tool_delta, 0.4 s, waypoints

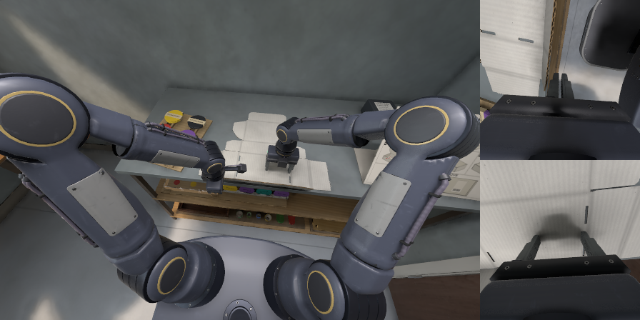R 159 621 400, 0 100 1, 99 0 -14, 82. L -77 602 311, 2 99 13, -5 13 -99, 4. Base. Head 7 54. Camera 636, 0 81 58, 100 0 0

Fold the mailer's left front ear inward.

R498500512501499498501 L515439509494497440503 B500500500 E501500
